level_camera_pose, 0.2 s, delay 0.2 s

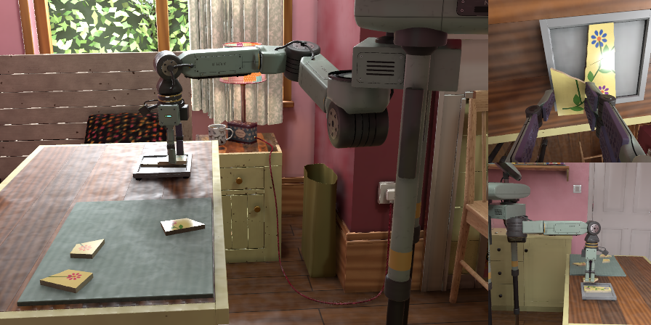R -200 452 1517, 1 100 7, 5 -7 100, 45. Base. Camera 1279, 0 30 95, 100 1 0
R450613629501600507505493600045 B500500500

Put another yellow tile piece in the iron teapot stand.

R450615630500600507506493600040
